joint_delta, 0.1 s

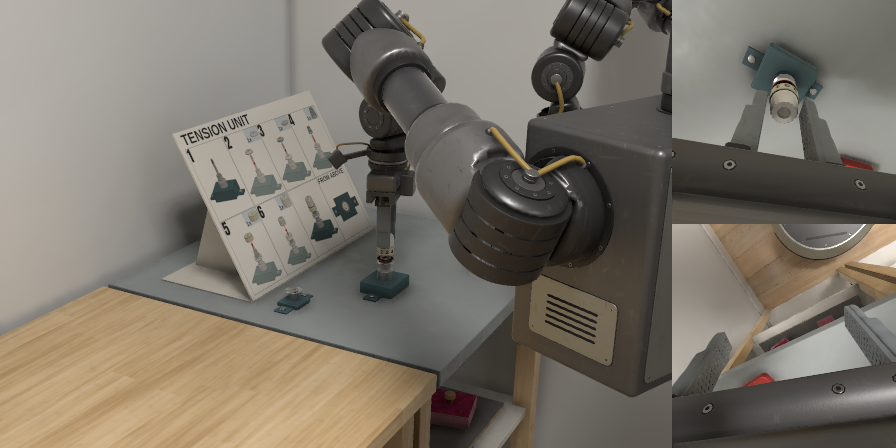R joints 125 16 -93 139 -69 35 -148, 306 -125 191, -10 -10 -99, -10 99 -9, 110. L joints 113 -10 -127 69 -58 36 31, 583 -9 96, 0 0 -100, 63 -78 0, 33. Torso joints 685. Camera -559 951 637, 76 -57 -33, -60 -80 1

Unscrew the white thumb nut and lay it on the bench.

R499500499501500499501500 L501498495500506503254500
